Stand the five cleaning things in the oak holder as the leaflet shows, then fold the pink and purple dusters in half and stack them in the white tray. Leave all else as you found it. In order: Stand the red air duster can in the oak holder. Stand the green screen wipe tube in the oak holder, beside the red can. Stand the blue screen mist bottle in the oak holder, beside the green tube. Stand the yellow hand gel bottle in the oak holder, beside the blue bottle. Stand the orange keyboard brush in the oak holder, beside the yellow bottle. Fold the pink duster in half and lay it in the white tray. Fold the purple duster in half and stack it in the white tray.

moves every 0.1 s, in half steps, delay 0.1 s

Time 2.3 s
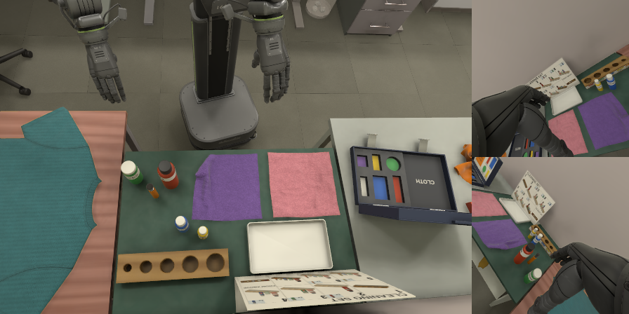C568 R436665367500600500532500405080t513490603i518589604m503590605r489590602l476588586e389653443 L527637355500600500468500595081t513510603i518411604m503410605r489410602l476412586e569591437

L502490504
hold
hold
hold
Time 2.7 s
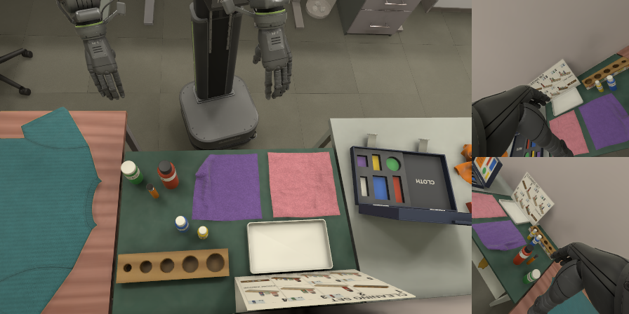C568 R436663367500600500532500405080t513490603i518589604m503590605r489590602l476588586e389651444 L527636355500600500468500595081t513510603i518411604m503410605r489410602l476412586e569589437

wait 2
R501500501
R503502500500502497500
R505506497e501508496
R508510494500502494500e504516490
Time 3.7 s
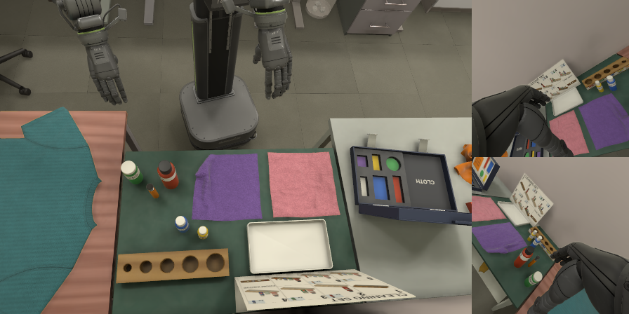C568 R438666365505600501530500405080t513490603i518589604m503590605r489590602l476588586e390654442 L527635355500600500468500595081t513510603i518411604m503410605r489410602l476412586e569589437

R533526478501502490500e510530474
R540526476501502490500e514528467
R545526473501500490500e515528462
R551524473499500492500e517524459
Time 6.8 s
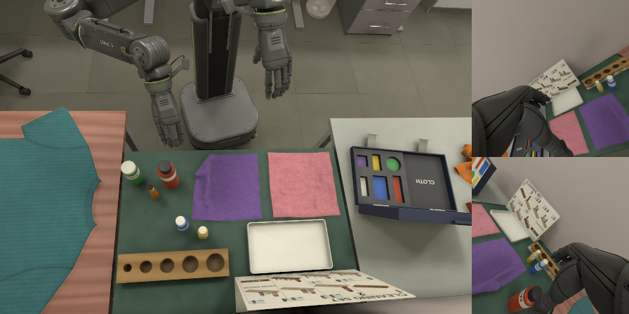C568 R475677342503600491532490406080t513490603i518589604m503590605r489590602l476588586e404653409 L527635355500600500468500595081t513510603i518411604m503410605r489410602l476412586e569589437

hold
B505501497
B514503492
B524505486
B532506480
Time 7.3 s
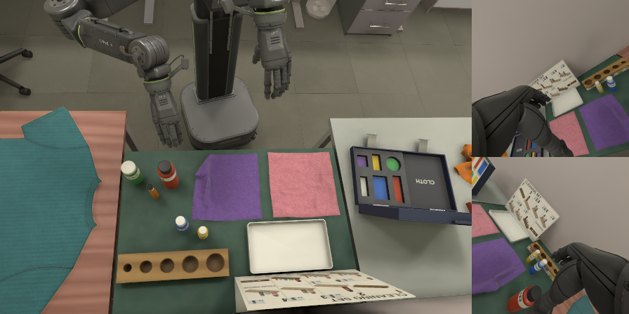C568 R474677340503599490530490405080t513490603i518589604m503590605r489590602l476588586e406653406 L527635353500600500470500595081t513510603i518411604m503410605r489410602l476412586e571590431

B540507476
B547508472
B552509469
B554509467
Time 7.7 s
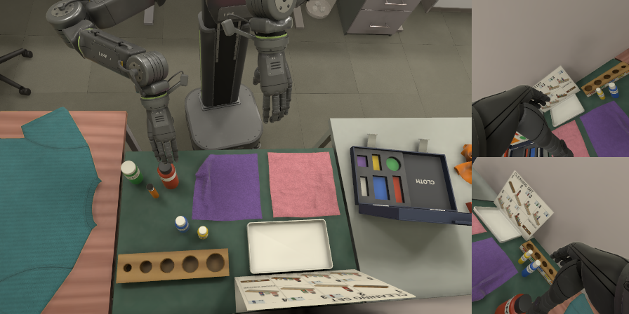C568 R472677326502600491523490403080t513490603i518589604m503590605r489590602l476588586e408653398 L525635335500600500477500597081t513510603i518411604m503410605r489410602l476412586e575590409

B554509467
B553509468
B550509470
B546508473
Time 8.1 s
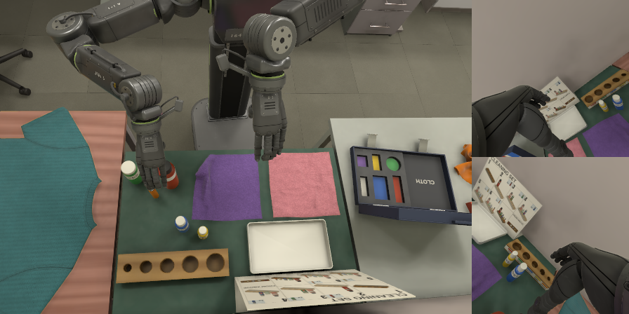C568 R467677310501600491514490401080t513490603i518589604m503590605r489590602l476588586e410653388 L521636313500600500486500599081t513510603i518411604m503410605r489410602l476412586e577589383

B539507476
B531505481
B522504486
B513503493
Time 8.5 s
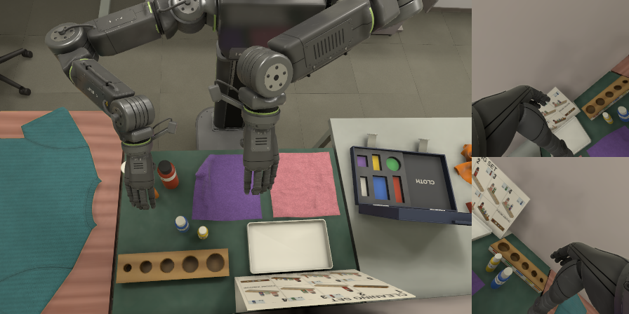C568 R463678298501600491507491401080t513490603i518589604m503590605r489590602l476588586e411653382 L517636298500600500493500600081t513510603i518411604m503410605r489410602l476412586e578589367

hold
hold
hold
hold
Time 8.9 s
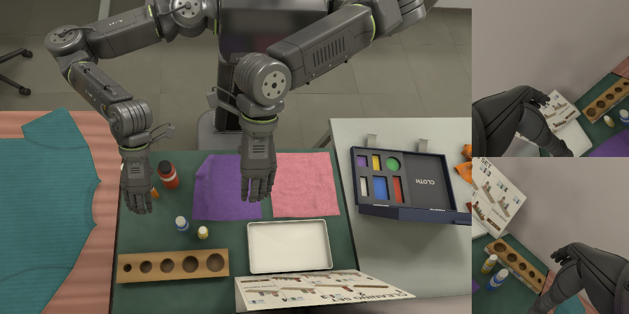C568 R462677298501600490507490401080t513490603i518589604m503590605r489590602l476588586e411653381 L517635298500600500494500600081t513510603i518411604m503410605r489410602l476412586e578589365

hold
hold
hold
hold
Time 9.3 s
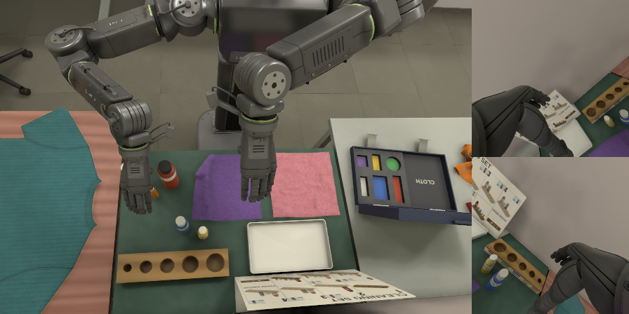C568 R462677297501600491506491401080t513490603i518589604m503590605r489590602l476588586e411653380 L516636297500600500494500600081t513510603i518411604m503410605r489410602l476412586e578589365

hold
hold
hold
hold
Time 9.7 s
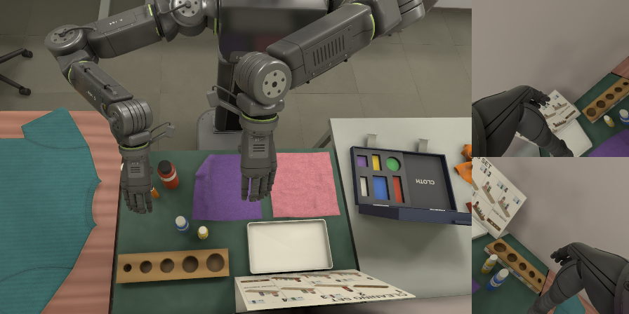C568 R462677298501600490506490401080t513490603i518589604m503590605r489590602l476588586e411653381 L516635297500600500494500600081t513510603i518411604m503410605r489410602l476412586e578589365

Rr500499500
Ri501500500r500485501l500495502
Ri502500500m501500500r501459492l503472506
Rm502500500r502448467l506450491
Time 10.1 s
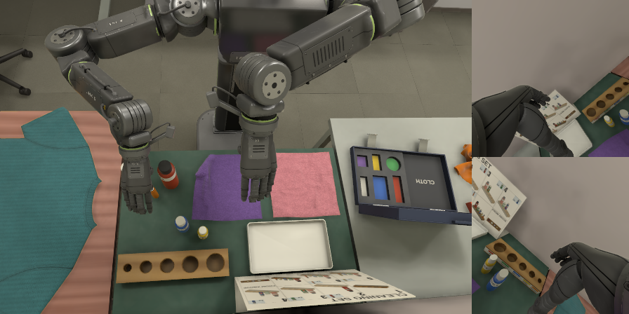C568 R462677298501600490506490401080t513490603i518589604m503590605r490580603l477584588e411653381 L516635297500600500494500600081t513510603i518411604m503410605r489410602l476412586e578589365

Rr502464457l506453467
Rr501486465l501475462
Rl501495476
Rl500501491
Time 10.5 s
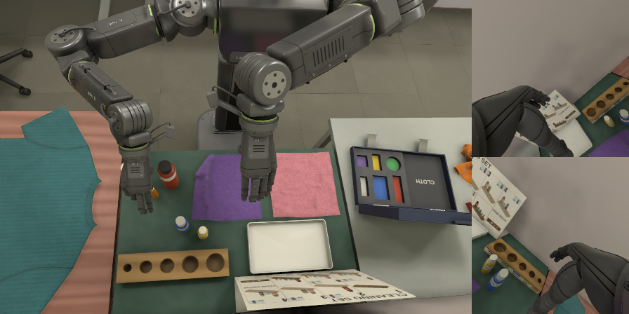C568 R462677298501600490506490401080t513490603i520589604m505590605r491534559l482532556e411653381 L516635297500600500494500600081t513510603i518411604m503410605r489410602l476412586e578589365

Rt500502501i500495501m500498500r500500498l501501496 L504500504
R503504511500496500500t500507501i500492501m500492500 L525516508e528506490
R504512520501492499500t500510501m500490500 L549534514497502500500e557506489
R503518527503488497500t500507500i500495500m500495500r500500499 L576556520497504500500e582502495
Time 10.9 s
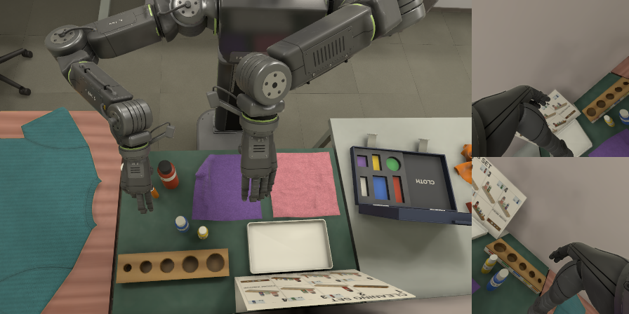C568 R462678298501600490507490401080t513492604i520584605m505587605r491534556l482533551e411653381 L517636297500600500493500600081t513510603i518411604m503410605r489410602l476412586e579589365

R505520531504486498500t500503500i500498500 L592568523497506500500e592500502
R505520534504486498500t500514501i500492501m500493500r500500498l500500498 L601576528497506500500e602514497
R505524537505484497500t500501500i500499500m500498500r501500500l500500499 L604580528497504500500e603522495
R503530542505482494500t500498500r500500501l500500501 L602582526497504500500
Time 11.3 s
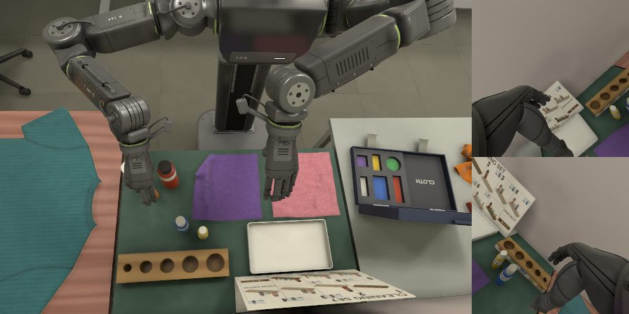C568 R463681303503600492515492401064t513502605i520578606m505580605r491534555l482533550e409651386 L532647301500600498496502600081t513510603i518411604m503410605r489410602l476412586e595590365

R503536551507478495500r500500501l500500501 L603580525497504500500
R503540556507474495500 L601580528497506500500
R505540561507472495500i500501500 L602580529497506500500
R506542559508472494500 L604580528499506499500e597556511
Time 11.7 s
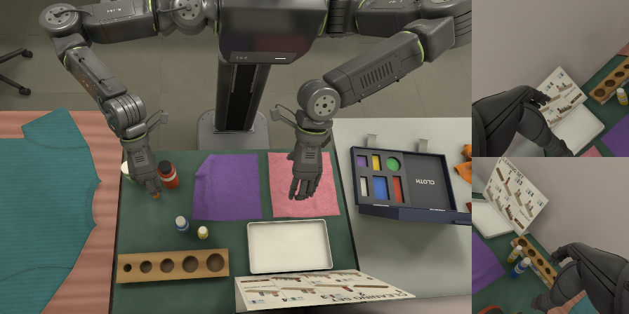C568 R463688312506600497529495404066t513500605i520578605m505579605r492533556l482533550e406647396 L552664305499600495500505600081t513510603i518411604m503410605r489410602l476412586e617596367

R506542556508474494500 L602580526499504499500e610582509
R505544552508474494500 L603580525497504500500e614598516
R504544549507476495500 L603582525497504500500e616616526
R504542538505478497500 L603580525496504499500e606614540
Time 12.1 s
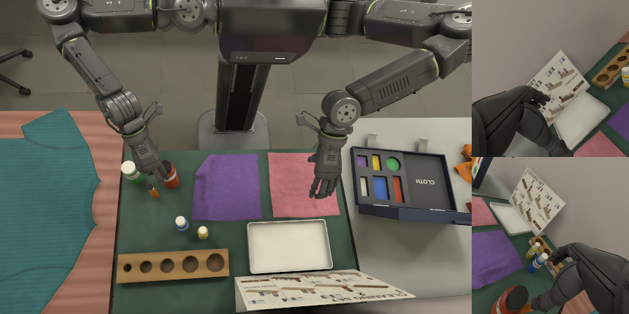C568 R464696322510599503544498410066t513500605i520579605m505579605r492533556l482533550e405643402 L570678310499600494503506600081t513510603i518411604m503410605r489410602l476412586e637612370

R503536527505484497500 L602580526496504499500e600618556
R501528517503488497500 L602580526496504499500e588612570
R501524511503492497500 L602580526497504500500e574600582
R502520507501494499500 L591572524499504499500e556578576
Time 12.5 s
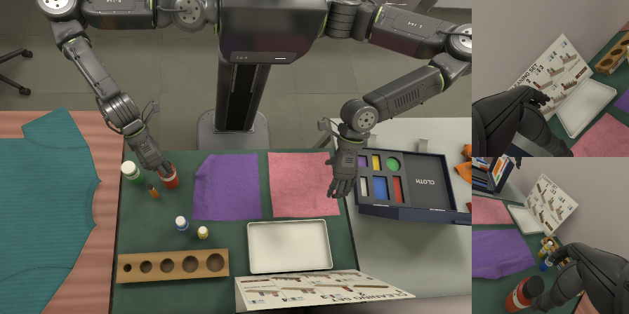C568 R464703326512599507553499415066t513500605i520579605m505579605r492533556l482533550e405643403 L588693314499600491506509599081t513510603i518411604m503410605r489410602l476412586e654632382

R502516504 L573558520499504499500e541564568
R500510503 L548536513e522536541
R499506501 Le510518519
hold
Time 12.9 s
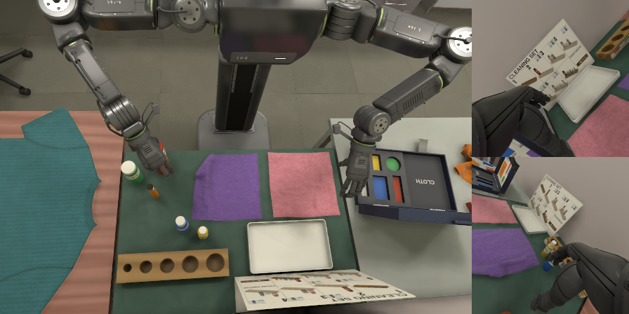C568 R465705327512599507555500416066t513500605i520579605m505579605r492533556l482533550e405644402 L600702317499600490508510599081t513510603i518411604m503410605r489410602l476412586e659640391

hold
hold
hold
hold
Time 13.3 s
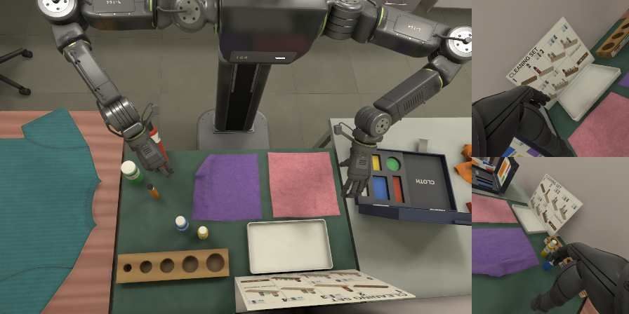C568 R464706327512599508555500416066t513500605i520579605m505579605r492533556l482533550e405644402 L600703317500600490508510599081t513510603i518411604m503410605r489410602l476412586e659640391

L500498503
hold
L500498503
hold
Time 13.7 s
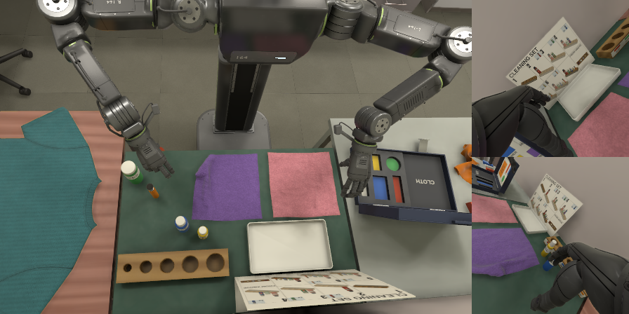C568 R464706327512599508555500416066t513500605i520579605m505579605r492533556l482533550e405644402 L600702317500600490508510599081t513510603i518411604m503410605r489410602l476412586e659640391

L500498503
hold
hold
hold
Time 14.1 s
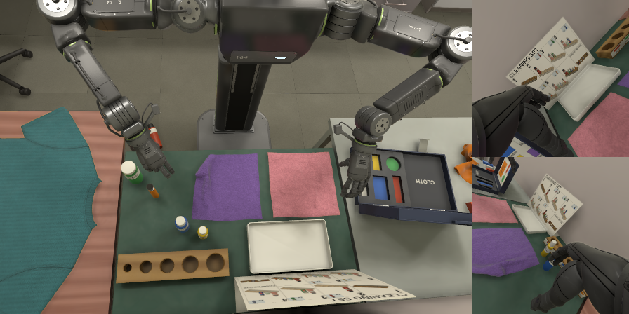C568 R464706327512599507555500416066t513500605i520579605m505579605r492533556l482533550e405644402 L600702317500600490508510599081t513510603i518411604m503410605r489410602l476412586e659640391

B497500500
B488499500
B474498499
B461497499
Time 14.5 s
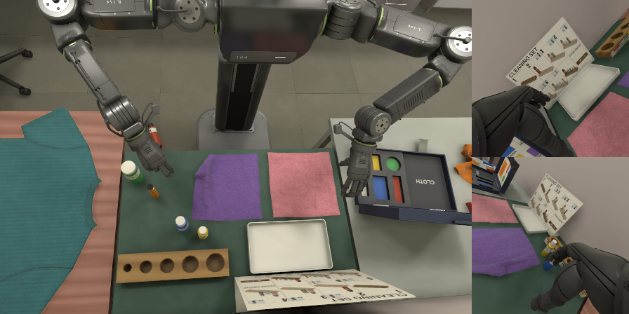C568 R464706329512599508555500416066t513500605i520579605m505579605r492533556l482533550e405643408 L600703319499600491508509599081t513510603i518411604m503410605r489410602l476412586e658640396

B450496498
B442495498
B438495498
B437495498
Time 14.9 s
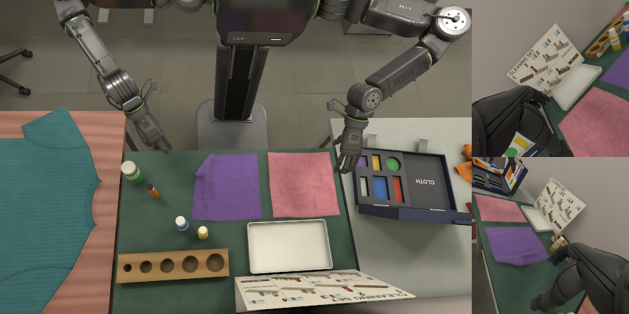C568 R460705353512599507554500416066t513500605i520579605m505579605r492533556l482533550e401643432 L596702342499600490508510599081t513510603i518411604m503410605r489410602l476412586e655640419

B439495498
B443495498
B451496499
B462497499
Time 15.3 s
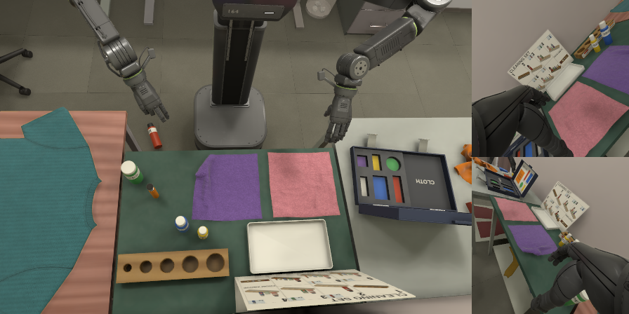C568 R456706378512599507554500416066t513500605i520579605m505579605r492533556l482533550e397644456 L592702367499600490509510599081t513510603i518411604m503410605r489410602l476412586e651640442

B475498499
B488499499
hold
hold
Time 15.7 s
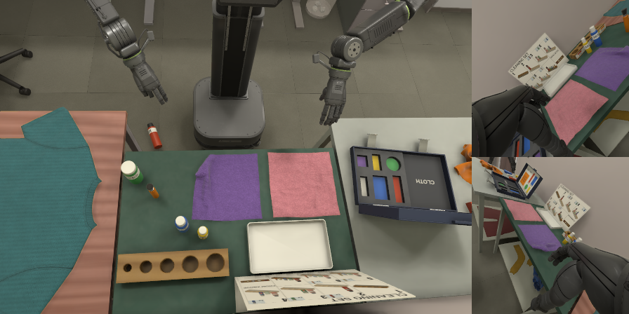C568 R454705388512599507553499416066t513500605i520579605m505579605r492533556l482533550e396644463 L590702376499599490509510599081t513510603i518411604m503410605r489410602l476412586e650640448

hold
hold
hold
hold
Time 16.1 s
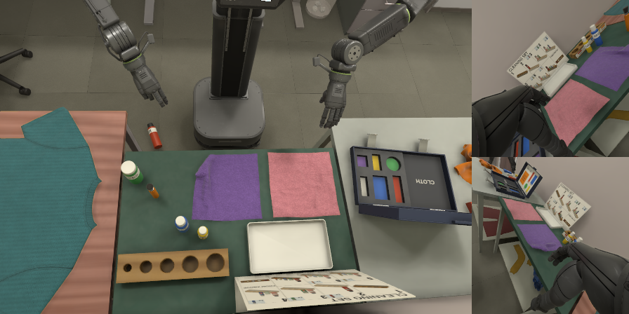C568 R454706387512599507554500416066t513500605i520579605m505579605r492533556l482533550e397643463 L590702375499600490509510599081t513510603i518411604m503410605r489410602l476412586e650640448

hold
hold
hold
hold
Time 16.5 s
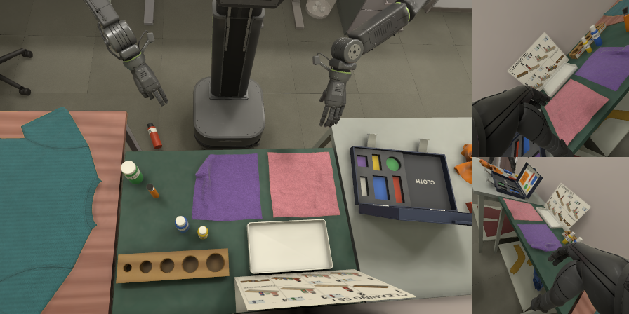C568 R454706387512599507554500416066t513500605i520579605m505579605r492533556l482533550e397644463 L590702375499600490509510599081t513510603i518411604m503410605r489410602l476412586e650640448

Re500492497 Le499500501
hold
hold
hold
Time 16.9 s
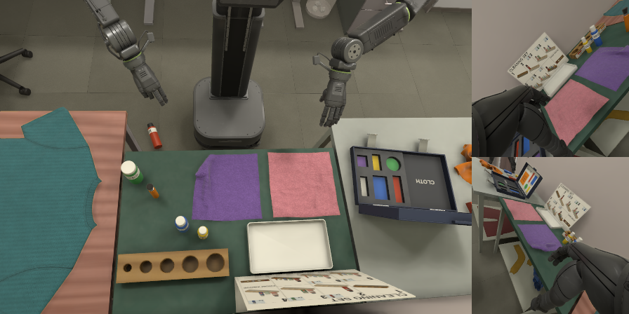C568 R454706387512599507554500416066t513500605i520579605m505579605r492533556l482533550e397643463 L590702375499600490509510599081t513510603i518411604m503410605r489410602l476412586e650640448

hold
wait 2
R484494509507502507500
R467490516516504515500
R449486521525506523500
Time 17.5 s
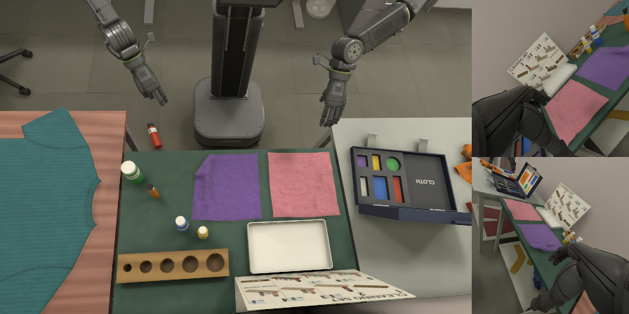C568 R454706387511599508553501415066t513500605i520579605m505579605r492533556l482533550e397642463 L590702375499600490509510599081t513510603i518411604m503410605r489410602l476412586e650640448

R441484525533508526500
R434484527536508529500
R432482528536508532500
R432484528536508532500
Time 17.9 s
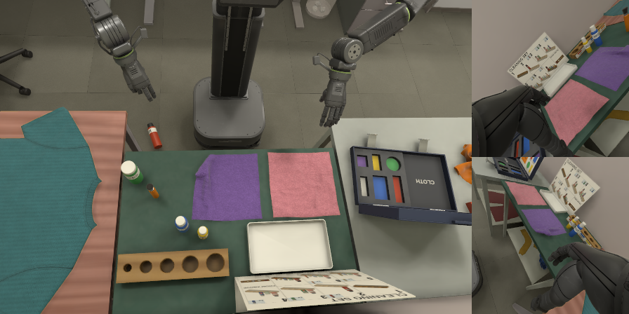C568 R442703392496596528547527416066t513500605i520579605m505579605r492533556l482533550e397641463 L590702375499600490509510599081t513510603i518411604m503410605r489410602l476412586e650640448

R434484527536508532500
R441486525531508528500e502516483
R452488521525506523500
R470492513516504515500
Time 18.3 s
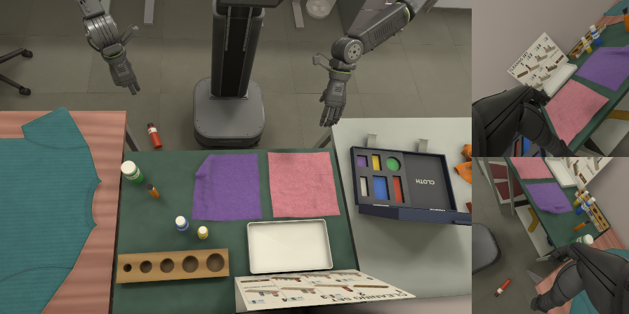C568 R430700397481586547536551422066t513500605i520579605m505579605r492533556l482533550e397643461 L590702375499600490509510599081t513510603i518411604m503410605r489410602l476412586e650640448

hold
hold
hold
hold
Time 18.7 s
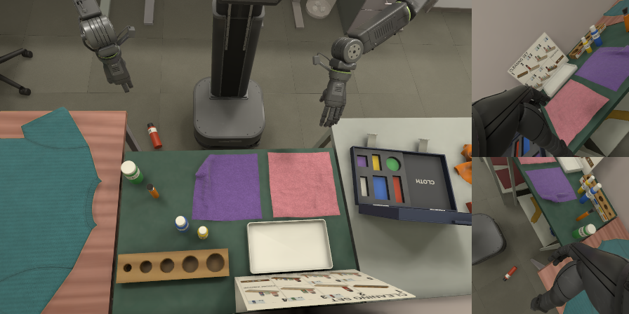C568 R427699398478583552532556424066t513500605i520579605m505579605r492533556l482533550e397642460 L590702375499600490509510599081t513510603i518411604m503410605r489410602l476412586e650638448

hold
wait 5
R499500501e500508503 Le499506501
hold
hold
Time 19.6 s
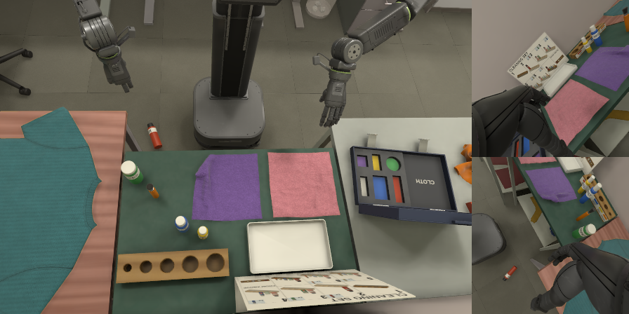C568 R427699398478583552532556424066t513500605i520579605m505579605r492533556l482533550e397642460 L590702375499600490509510599081t513510603i518411604m503410605r489410602l476412586e650638448

hold
hold
hold
B495494500
B486483501
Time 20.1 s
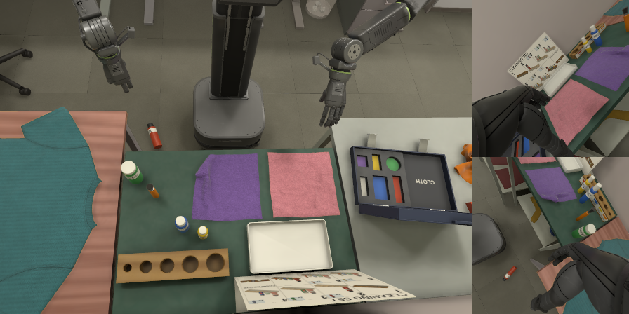C568 R427700398478583552532556424066t513500605i520579605m505579605r492533556l482533550e396642460 L590702375499600490509510599081t513510603i518411604m503410605r489410602l476412586e649639448

B475471502
B468463502
B463457501
B462455501
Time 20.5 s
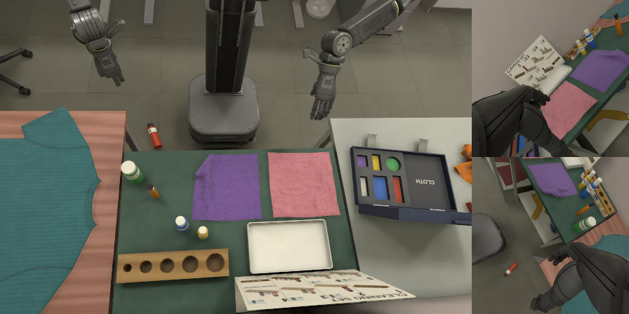C568 R417699406478583552533556424066t513500605i520579605m505579605r492533556l482533550e386642469 L580703384499600491509509599081t513510603i518411604m503410605r489410602l476412586e639639457

B463457502
B468464502
B476473502
B486484501
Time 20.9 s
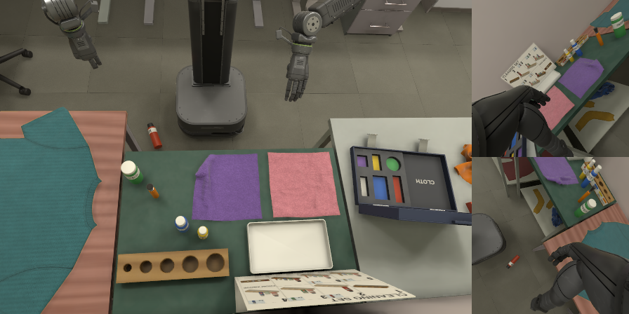C568 R396700422478583551533556424066t513500605i520579605m505579605r492533556l482533550e365643483 L559702400500600490508510599081t513510603i518411604m503410605r489410602l476412586e618639474

hold
hold
hold
hold
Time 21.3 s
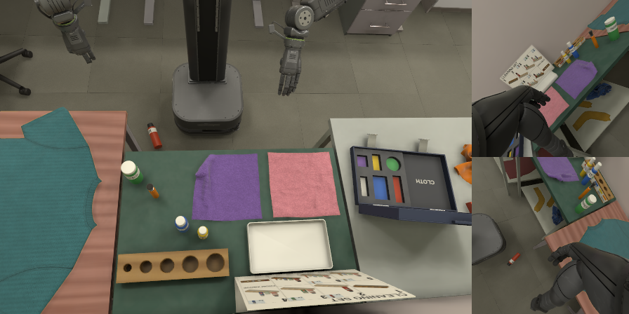C568 R394700423478583552533556424066t513500605i520579605m505579605r492533556l482533550e363643484 L558703402499600490508510599081t513510603i518411604m503410605r489410602l476412586e616639475

hold
hold
hold
hold
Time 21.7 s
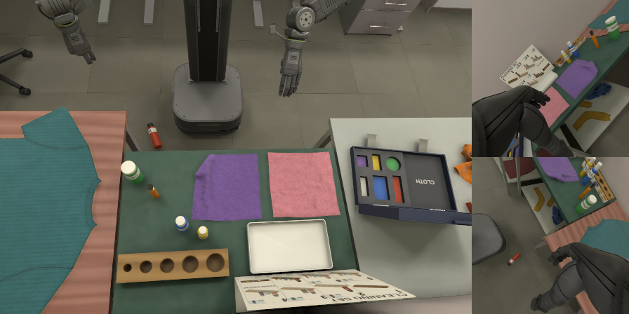C568 R394700423478583551533556424066t513500605i520579605m505579605r492533556l482533550e363642485 L557702402500600490508510599081t513510603i518411604m503410605r489410602l476412586e616639475

hold
hold
hold
hold
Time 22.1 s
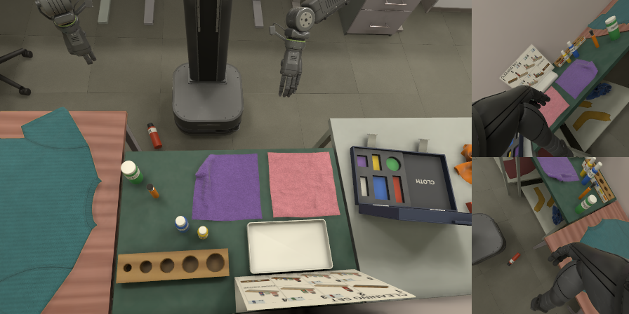C568 R394700423478583552533556424066t513500605i520579605m505579605r492533556l482533550e363642485 L557702402499600490508510599081t513510603i518411604m503410605r489410602l476412586e616639475

R500504500499498499500
R498522493496494499500
R495550482490486499500
R487584472484478500500
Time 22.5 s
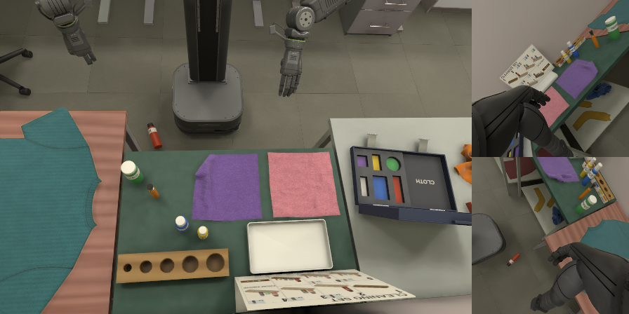C568 R394702422477584550535555424066t513500605i520579605m505579605r492533556l482533550e363643484 L557702402500600490508510599081t513510603i518411604m503410605r489410602l476412586e616639475

R481618467477466501500
R477648469470454503500
R473670479466440508500
R474686499462428512500e507548493
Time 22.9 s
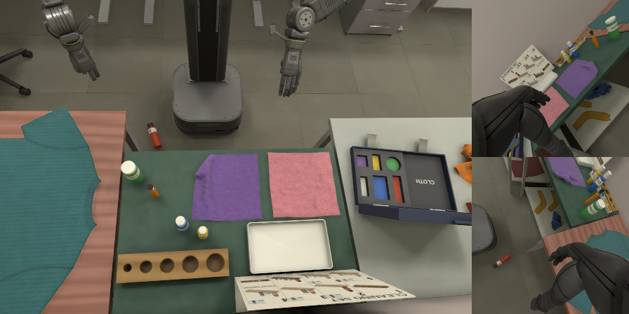C568 R390724416467589532551545427066t513500605i520579605m505579605r492533556l482533550e364650482 L557702402500600490508510599081t513510603i518411604m503410605r489410602l476412586e616639475

R480694522460414515500e508550494
R493690550458402514500e510550495
R508678582461392511500
R525658610463386505500
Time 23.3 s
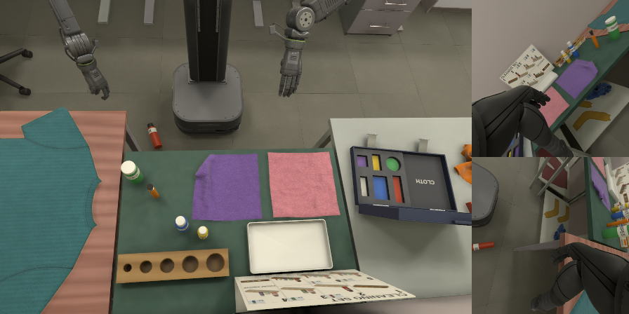C568 R386757418454588490580536452066t513500605i520579605m505579605r492533556l482533550e366659481 L557702402499600490508510599081t513510603i518411604m503410605r489410602l476412586e616639475

R543634635466386499500
R554604650468394491500
R560576655474404485500
R557550650478418480500
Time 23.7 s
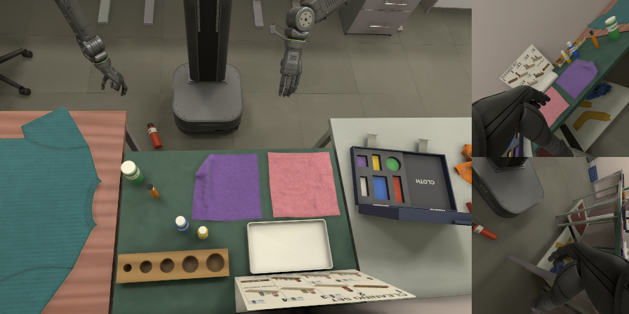C568 R394780440477582448595531507066t513500605i520579605m505579605r492533556l482533550e368668483 L557702402499600490508510599081t513510603i518411604m503410605r489410602l476412586e616639475

R550530630483436480500
R537514597489454482500
R522506560494474489500
R510500528
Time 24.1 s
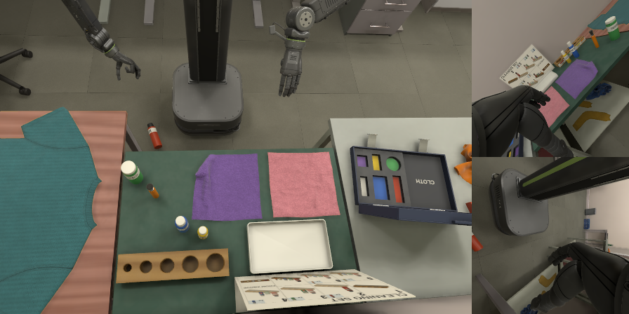C568 R402785459506577437590523537066t513500605i520579605m505579605r492533556l482533550e369672485 L557702402499600490508510599081t513510603i518411604m503410605r489410602l476412586e616639475

hold
hold
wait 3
R500502500 L500502503
R500506500e502506491 L501506501e500506500
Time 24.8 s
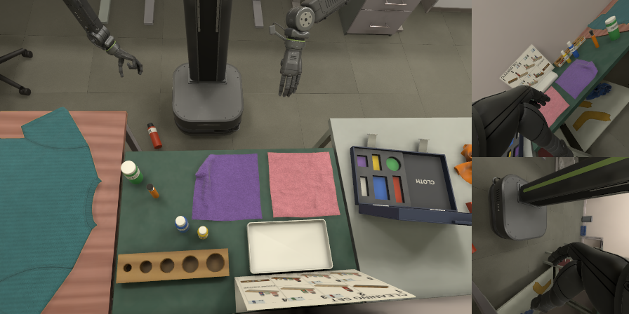C568 R404785463511576436588522541066t513500605i520579605m505579605r492533556l482533550e369672486 L557702402500600490508510599081t513510603i518411604m503410605r489410602l476412586e616639475

R501514501e501514490 L501514501e500514500
R501522501e500522494 L501522501e500524500
R501530501e499532499 L500530503e500532500
R500536500e500538500 L500536503e500538500
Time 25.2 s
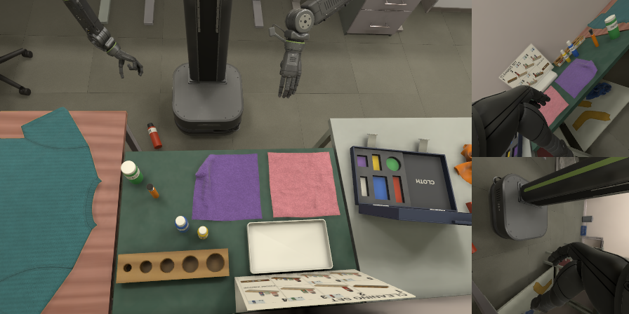C568 R404788462511576436588522541066t513500605i520579605m505579605r492533556l482533550e369676485 L557705402500600490508510599081t513510603i518411604m503410605r489410602l476412586e616643475

R501544501e500546500 L500544503e499544499
R501552501e501552499 L500552503e499550499
R500560503e503560500 L500558500e500556497
R499562501500498500500e504562498 L501562501e500558497
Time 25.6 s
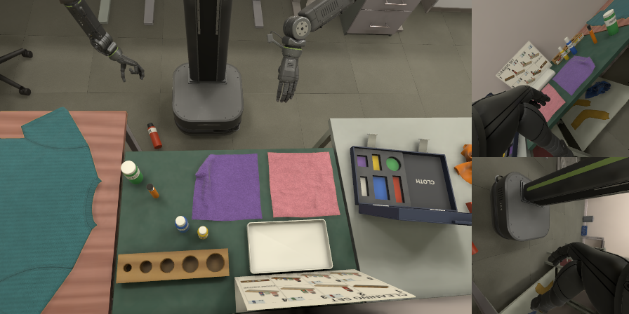C568 R404797462511576436588522541066t513500605i520579605m505579605r492533556l482533550e370685485 L557714402499600490508510599081t513510603i518411604m503410605r489410602l476412586e616651475

R500558500e503560500 L501558501e500556497
R500552500e500554500 L500552503e500552500
R500552503e500552500 L500552503e500554500
R500552503e500552500 L500552503e500552500
